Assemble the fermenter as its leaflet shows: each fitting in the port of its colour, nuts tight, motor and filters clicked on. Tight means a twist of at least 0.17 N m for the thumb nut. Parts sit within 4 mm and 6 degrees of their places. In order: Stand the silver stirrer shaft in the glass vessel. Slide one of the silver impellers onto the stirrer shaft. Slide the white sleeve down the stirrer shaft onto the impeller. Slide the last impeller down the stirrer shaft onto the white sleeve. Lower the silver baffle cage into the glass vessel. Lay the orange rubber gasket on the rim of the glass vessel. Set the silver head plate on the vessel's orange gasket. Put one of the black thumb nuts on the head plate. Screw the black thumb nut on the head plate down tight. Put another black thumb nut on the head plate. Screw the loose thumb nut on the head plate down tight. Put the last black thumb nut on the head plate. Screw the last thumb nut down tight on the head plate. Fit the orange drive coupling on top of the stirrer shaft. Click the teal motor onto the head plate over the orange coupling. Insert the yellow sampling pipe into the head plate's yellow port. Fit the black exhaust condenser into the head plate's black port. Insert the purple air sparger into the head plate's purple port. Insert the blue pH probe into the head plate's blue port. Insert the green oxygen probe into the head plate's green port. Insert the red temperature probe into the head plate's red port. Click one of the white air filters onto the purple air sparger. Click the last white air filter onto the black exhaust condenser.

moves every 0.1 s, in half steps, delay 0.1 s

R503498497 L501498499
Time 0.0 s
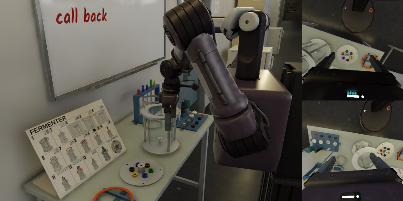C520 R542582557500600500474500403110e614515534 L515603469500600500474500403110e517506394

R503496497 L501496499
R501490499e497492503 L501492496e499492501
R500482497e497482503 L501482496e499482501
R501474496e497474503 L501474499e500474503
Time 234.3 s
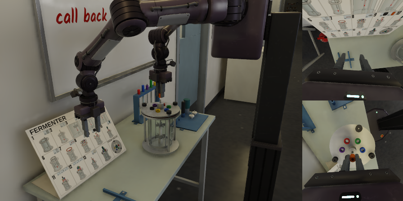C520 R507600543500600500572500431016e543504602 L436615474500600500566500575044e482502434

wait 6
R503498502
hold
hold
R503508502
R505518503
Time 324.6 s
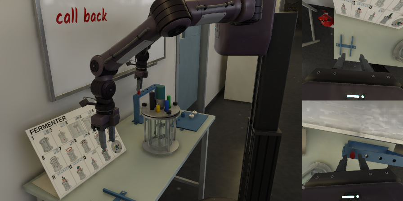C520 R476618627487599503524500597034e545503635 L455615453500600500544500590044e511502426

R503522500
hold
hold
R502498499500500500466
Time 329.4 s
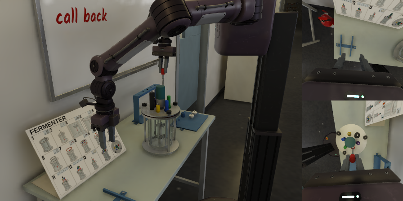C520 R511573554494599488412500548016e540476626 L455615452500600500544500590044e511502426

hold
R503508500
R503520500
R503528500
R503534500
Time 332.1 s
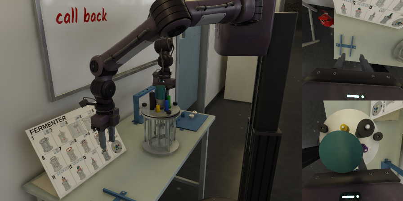C520 R511612554494599488412500548026e531499620 L455615452500600500544500590044e511502426

R516444525
R530468548502498499500e536486543
R543506566502494499500e551518557
R550540578502494499528e565544561 Le496504508
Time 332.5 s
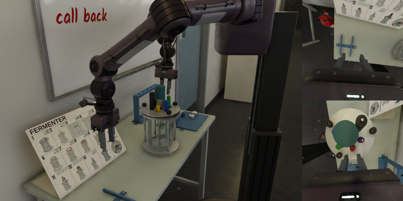C520 R515602561494599489412500547026e537492627 L455615452500600500544500590044e511502426

R556558578503496497500e572558557
R558558574504494499500e575550552
R561560572504494499500e578542546
R564560569504494499500e578536536
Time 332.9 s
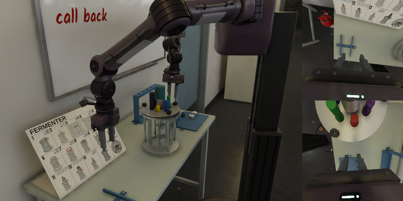C520 R527615578495599491410500543029e553503640 L455615453500600500544500590044e511502426

R563558568504492499500e574528529
R563558568503492500500e571520521
R563560568503492497500e564518517
R561558569504490499500e549508511
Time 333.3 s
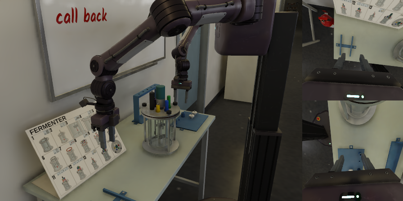C520 R541628593497600493407500538054e571509647 L455615453500600500544500590044e511502426

R558558571504490499500e541506508
R555558574504490499500e535510504
R550558578504490499500e525510502
R546558579504492499500
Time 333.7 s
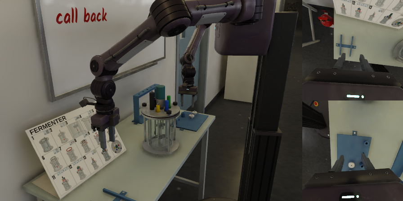C520 R553642609499600496405500530054e581511649 L455615453500600500544500590044e511502426

R542556577504492499500
R536552574504492499500
R531540558
R521528537503498500500
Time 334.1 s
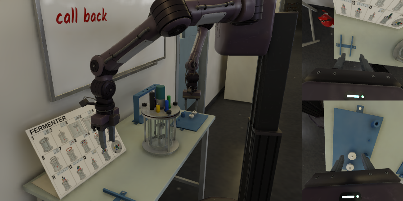C520 R561654627500600499403500525054e583514649 L455615453500600500544500590044e511502426

R510514518
R504502505
hold
hold
hold
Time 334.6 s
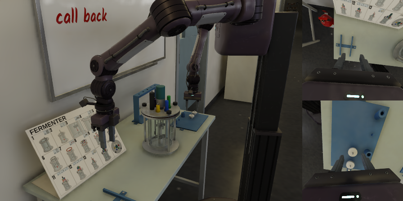C520 R563657630500600500403500524054e583516648 L455615453500600500544500590044e511502426

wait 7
R503500497
hold
R502498499
hold
hold
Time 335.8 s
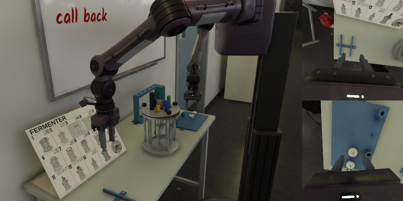C520 R563657630500600500403500524054e583516648 L455615453500600500544500590044e511502426

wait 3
R500522497
R500546497
R500550497
R502540499
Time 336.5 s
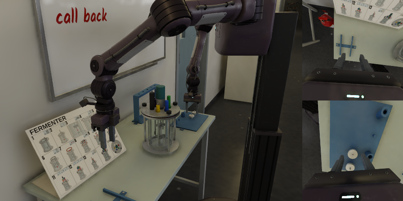C520 R563662630500600500403500524054e580520647 L455615453500600500544500590044e511502426

R502522499
R502506499
hold
R503498497500498500460
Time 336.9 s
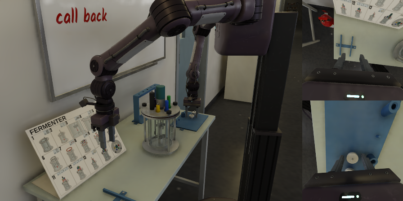C520 R563668630500600500403500524054e577525644 L455615453500600500544500590044e511502426

R502498499500498500460
R500498500500500500460
hold
R502500499
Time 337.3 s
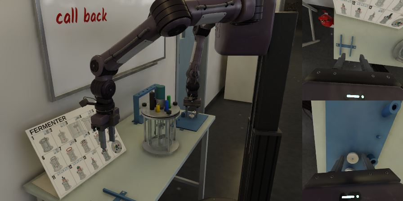C520 R563668630500600500403500523054e577525644 L455615453500600500544500590044e511502426

R502500499500500500460
R502500499500500500490
R502500499500500500490
R502500499498500501490
hold
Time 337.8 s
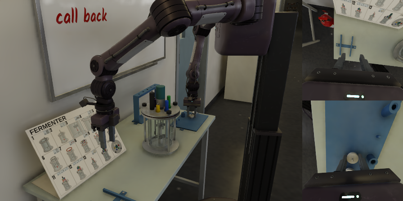C520 R563668630500600500403500524034e577525644 L455615453500600500544500590044e511502426

hold
hold
hold
R499470493
R494442487500498500500
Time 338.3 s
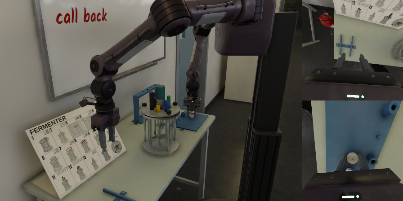C520 R563668630500600499403500524034e577525644 L455615453500600500544500590044e511502426

R480430464500492500500
R466428445500488500500
R457430434500486500500
R455434431500484500500
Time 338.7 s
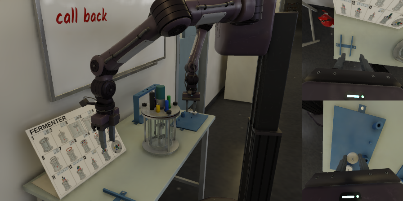C520 R559654623500600500402500518034e581516648 L455615453500600500544500590044e511502426

R452436434500484500500e475486498
R449438436500484500500e464490494
R444440437500482500500
R443442438500482500500
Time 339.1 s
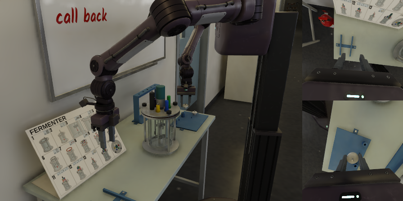C520 R547639608500600499400500506034e577512648 L455615453500600500544500590044e511502426

R438442440500484500500
R438442440500486500500
R438442440502486499500
R440444438502488499500
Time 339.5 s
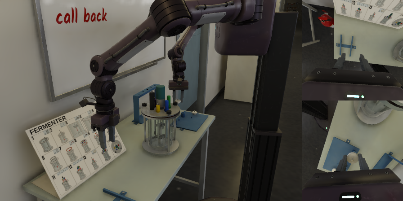C520 R534627595499600499400499494034e567511645 L455615453500600500544500590044e511502426

R441444437500488500500
R443446436500488500500e427486460
R444446434500490500500
R445448432500490500500
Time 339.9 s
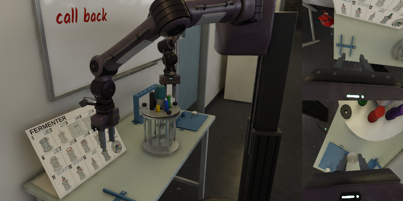C520 R520614581500600500401500484034e552509638 L455615453500600500544500590044e511502426

R449448428500490500500
R451448426500490500500
R455450428500490500500e441476440
R460454431500492500500e445460439
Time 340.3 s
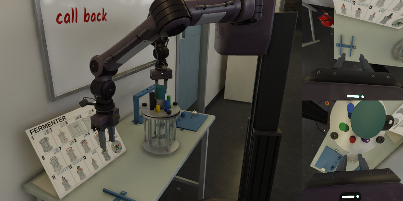C520 R508603565500600500403500477034e537506627 L455615453500600500544500590044e511502426

R470464446500494500500e460466450
R483474465e476482465
R494486484498498501500
hold
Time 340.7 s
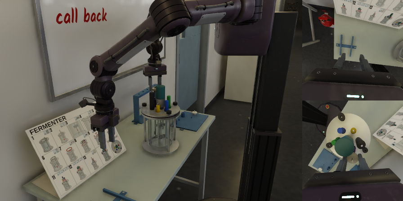C520 R500595552500600500404500472034e528500616 L455615452500600500544500590044e511502426

hold
hold
hold
hold
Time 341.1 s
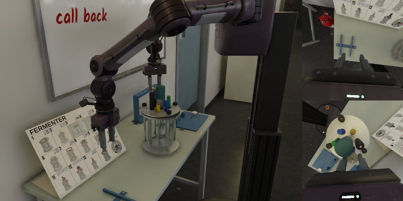C520 R500594552500600499404500471034e528499616 L455615453500600500544500590044e511502426

hold
hold
hold
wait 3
R503514503
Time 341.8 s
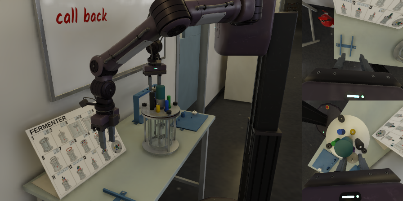C520 R500594552500600499404500471034e528499615 L455615452500600500544500590044e511502426

R503530503
R503534503
R501530502
R503524503500500500500
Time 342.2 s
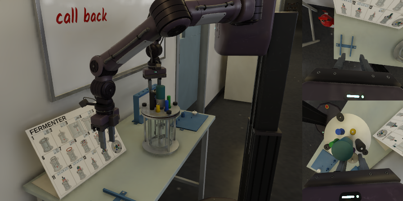C520 R500600552500600499404500472034e528502615 L455615452500600500544500590044e511502426

R504518502
R503508500
hold
hold
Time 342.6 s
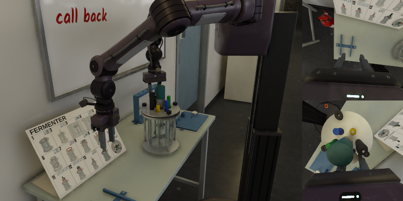C520 R500604552500600500404500472034e528504614 L455615452500600500544500590044e511502426

hold
hold
R503498503
hold
hold
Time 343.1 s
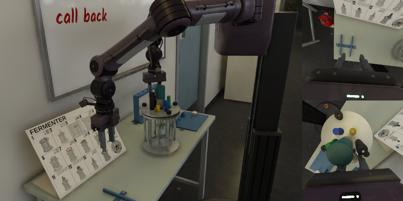C520 R500604552500600500404500472034e528504614 L455615452500600500544500590044e511502426

R504504502
R504510502
R503514503
R503518503
hold
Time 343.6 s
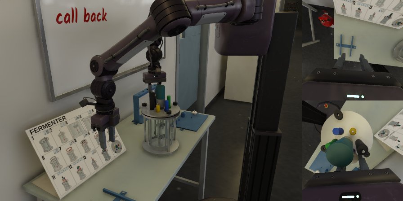C520 R500604552500600500404500471034e528505614 L455615452500600500544500590044e511502426

hold
R503510503
R503506503
R503500503
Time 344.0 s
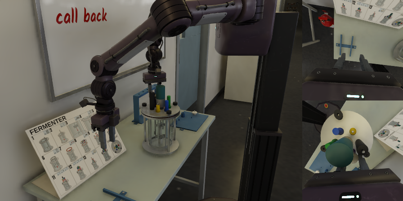C520 R500604552500600500404500471034e528505614 L455615452500600500544500590044e511502426

R504498502
hold
hold
hold
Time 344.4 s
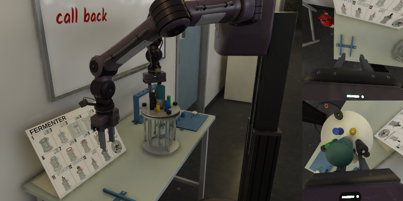C520 R500604552500600500404500471034e528505614 L455615452500600500544500590044e511502426

hold
R501498502
hold
hold
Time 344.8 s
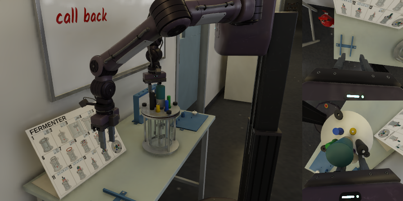C520 R500604552500600500404500472034e528505614 L455615452500600500543500590044e511502426

R503498503500500500510
hold
hold
hold
R503498500
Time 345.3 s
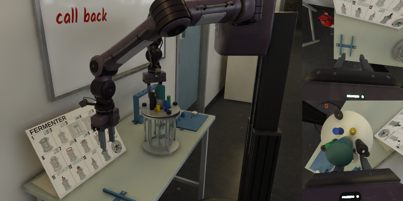C520 R500604552500600500404500472044e528505614 L455615452500600500544500590044e511502426

hold
hold
hold
hold
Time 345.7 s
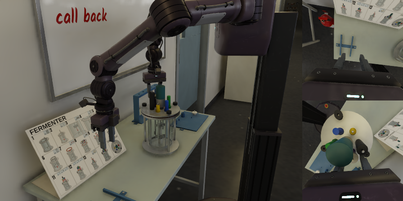C520 R500604552500600500404500472044e528504614 L455615452500600500544500590044e511502426

hold
R505472506
R509450514500502500510
R522472544500508500500
R538508578500512500500
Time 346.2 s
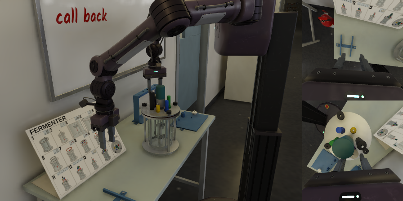C520 R501598554500600500404500473044e529502616 L455615452500600500544500590044e511502426

R545528590498514501500
R549538589500514500500
R551542582500514500500
R552542577500514500500
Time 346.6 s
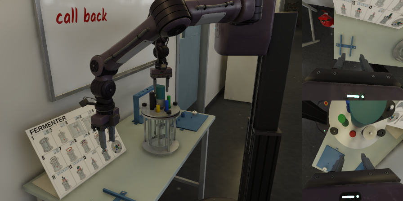C520 R511605574500600499401500483054e541503631 L455615453500600500544500590044e511502426

R556542576500516500500
R558544574500516500500
R559546573500516500500e565504534
R561546572500518500500
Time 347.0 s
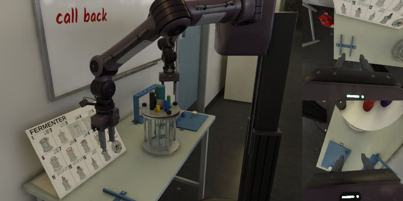C520 R523615590500600499400500495054e557506642 L455615452500600500544500590044e511502426

R563546568500518500500
R564546566500520500500
R564546566500520500500
R561548566501520502500
